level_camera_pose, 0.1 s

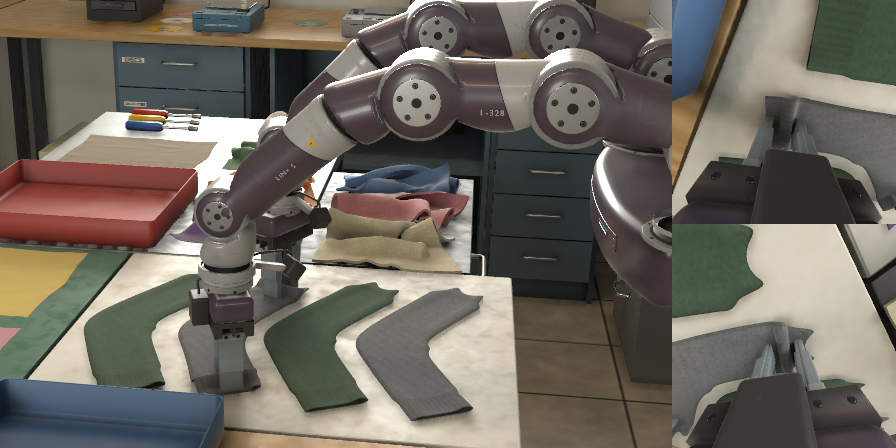R -73 642 1479, 0 100 0, 60 0 80, 30. L -125 641 1192, -1 100 0, -26 0 97, 30. Base. Camera 1456, 1 34 94, 100 -2 0
R482660620500600500560500580030 L469660548499600500474500597030 B500500500

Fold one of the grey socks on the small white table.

R482661619501600500560499580026 L469661549500600500474500596025
